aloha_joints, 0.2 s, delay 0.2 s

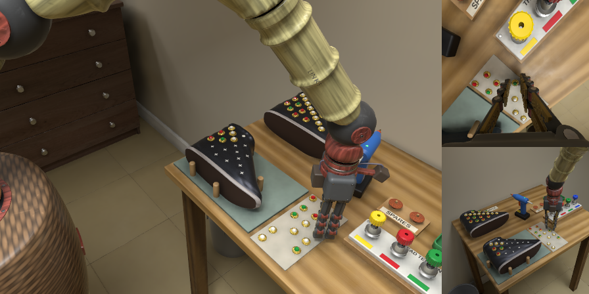R joints 18 55 5 83 0 37 -164, 683 -215 38, 0 0 -100, -56 -83 0, 24. Torso joints 265. Camera 226 -577 694, 38 68 -63, 88 -48 0
[0.320, 0.955, 0.081, 1.452, 0.001, 0.644, -2.870, 0.18, 0.265]

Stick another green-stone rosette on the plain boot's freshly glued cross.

[0.319, 0.965, 0.086, 1.448, 0.001, 0.634, -2.869, 0.18, 0.265]
